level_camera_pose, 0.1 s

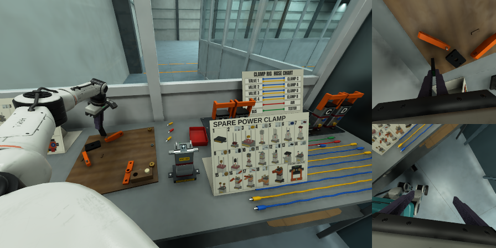R 363 214 -117, 0 100 0, 81 0 -59, 128. L -504 458 607, -37 93 5, -11 1 -99, 11. Base. Head 36 36. Camera 542, 0 59 81, 100 0 0
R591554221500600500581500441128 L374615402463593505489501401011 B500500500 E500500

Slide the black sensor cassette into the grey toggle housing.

L374613402463593504489500401000
